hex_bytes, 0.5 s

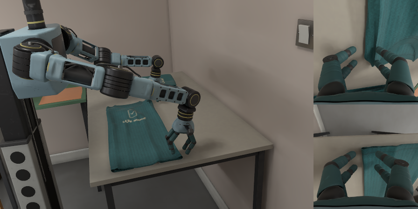R 37 609 1001, -22 97 -5, -95 -23 -22, 42, tips 19 -29 131, 19 29 131, -19 29 131, -19 -29 131. L -79 609 1583, -22 97 -5, -95 -23 -22, 42, tips 19 29 131, 19 -29 131, -19 -29 131, -19 29 131. Base. Camera 643, -3 38 92, 100 9 0

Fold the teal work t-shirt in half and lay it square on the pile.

8037D678786A8118009C48008008008008008008008008008008008008017D37868797FF8009D1800800800800800800800800800800800800800800800
